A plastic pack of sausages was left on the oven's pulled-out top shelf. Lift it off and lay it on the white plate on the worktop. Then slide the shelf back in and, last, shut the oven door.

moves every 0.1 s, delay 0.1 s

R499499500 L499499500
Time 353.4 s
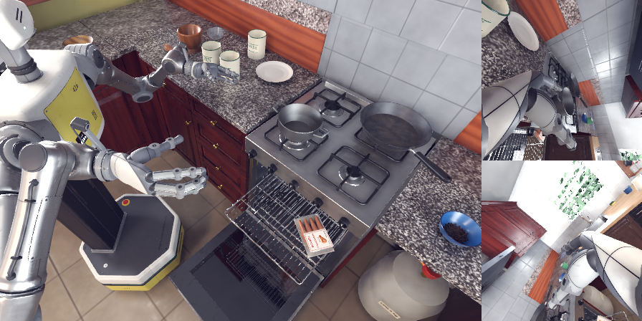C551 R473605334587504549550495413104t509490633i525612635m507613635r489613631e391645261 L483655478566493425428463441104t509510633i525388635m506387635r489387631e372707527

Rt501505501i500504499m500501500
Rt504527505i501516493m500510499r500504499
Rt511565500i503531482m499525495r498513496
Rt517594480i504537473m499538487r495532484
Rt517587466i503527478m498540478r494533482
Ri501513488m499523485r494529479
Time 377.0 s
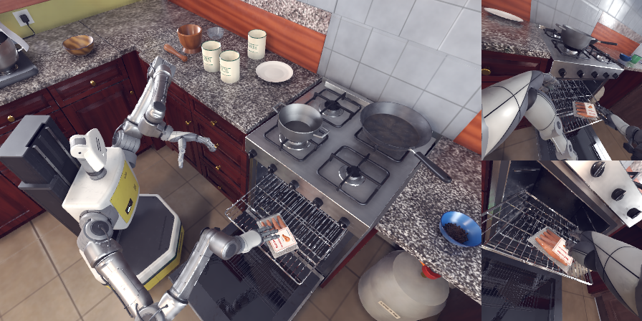C551 R510776352515599506585484550040t530604601i529655605m505666610r481656605e426763283 L458714418545562436423492437104t507527625i525371625m507371625r489371621e407675521

R449516474510503484500 L533525464506503501500e535503459
R449517476510503485500 L534525466506503502500
R453516479509503486500 L534526467506502501500
R459515482508503487500 L534527468506502501500
R467513485506502490500 L535528469506503501500
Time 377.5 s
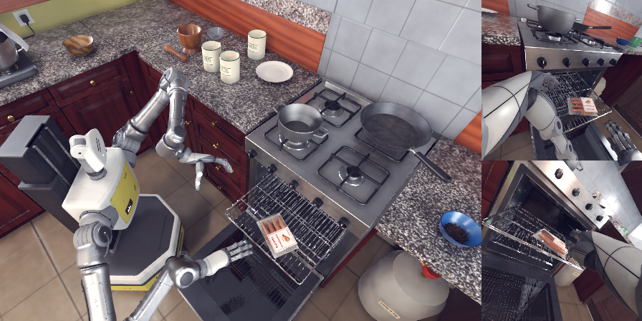C551 R487784340543588520579453540040t530604601i529655605m505666610r481656605e388779264 L475727400540571442420496440104t507527625i525371625m507371625r489371621e425677500

R475510489505502492500 L536528471505503501500
R486505494 L537529472505502501500
L537529472505502501500
L538530474506503501500
L538530475506503501500e518522465
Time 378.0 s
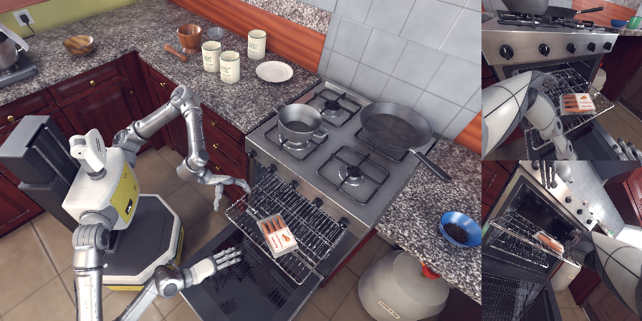C551 R479787336551583524575444535040t530604601i529655605m505666610r481656605e369789264 L494743385535578448417500444104t507527625i525371625m507371625r489371621e438686481

R499499500 L538530476506503501500
L538531477505502501500
L538531479505502501500
L537531481505502501500
L534528483505503500500
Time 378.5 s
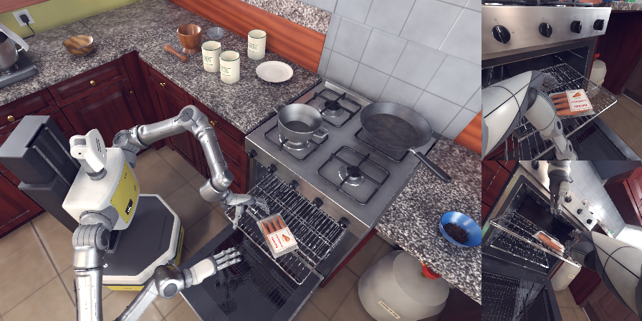C551 R479787336551583524575444535040t530604601i529655605m505666610r481656605e369789264 L514760373529585456414502449104t507527625i525371625m507371625r489371621e447699464

L531525486504502500500
L525520489503502500500
L519515493502501500500
L511507497
hold
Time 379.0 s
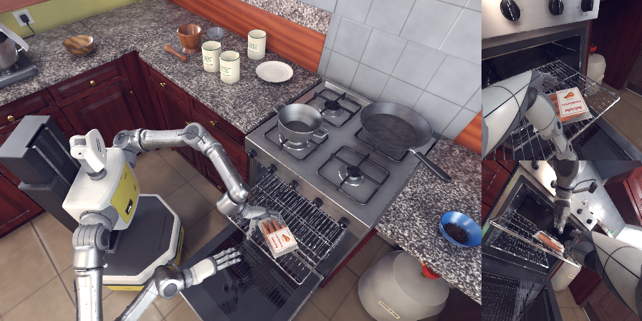C551 R479787336551583524575444535040t530604601i529655605m505666610r481656605e369789264 L527772367525588461412504452104t507527625i525371625m507371625r489371621e451712451

L500498501
L499498501500500499500
hold
hold
R500499502 L500498502
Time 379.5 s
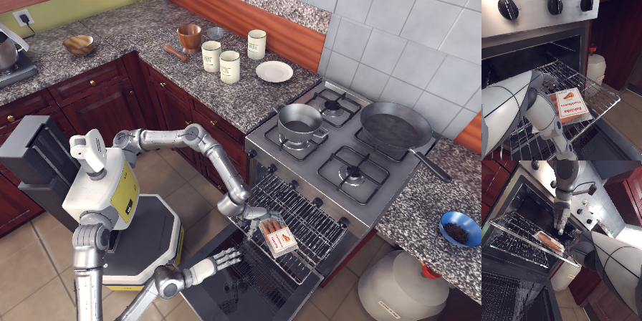C551 R479787336551583524575444535040t530604601i529655605m505666610r481656605e369789264 L527772367526588461412505452104t507527625i525371625m507371625r489371621e451713450

L500498503
hold
L500499501
hold
hold
